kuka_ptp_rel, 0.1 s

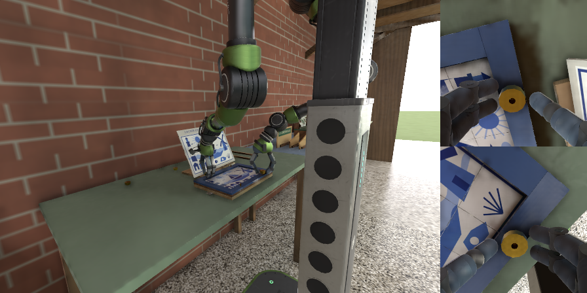R joints -25 -39 102 24 -28 145, 210 -138 49, -1 0 -100, -75 -66 1, 32, tips 0 -25 145, 12 24 146, -12 24 146. L joints -32 -9 83 -15 -36 -158, 404 40 48, 0 0 -100, 95 -32 0, 32, tips 0 25 145, 12 -24 146, -12 -24 146. Torso joints 832. Base. Camera -235 656 358, 65 -73 -21, -75 -66 -3

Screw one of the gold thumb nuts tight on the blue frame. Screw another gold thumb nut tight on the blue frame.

R: PTP_REL {A1 1.55, A2 0.30, A3 0.03, A4 4.25, A5 -2.92, A6 -8.02}
R: GRIP(32.3)
L: PTP_REL {A1 -0.88, A2 0.21, A3 -0.19, A4 -4.59, A5 -1.44, A6 7.38}
L: GRIP(32.1)
